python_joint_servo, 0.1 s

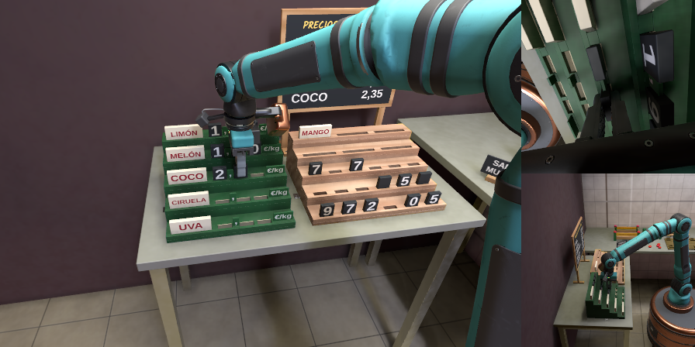R joints -49 8 105 0 67 114, 485 493 65, 0 0 -100, 91 42 0, 10. Camera -169 280 526, 80 20 -57, 25 -97 2
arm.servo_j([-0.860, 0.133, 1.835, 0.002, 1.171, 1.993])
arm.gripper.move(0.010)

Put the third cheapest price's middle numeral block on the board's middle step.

arm.servo_j([-0.859, 0.134, 1.837, 0.002, 1.166, 1.993])
arm.gripper.move(0.000)
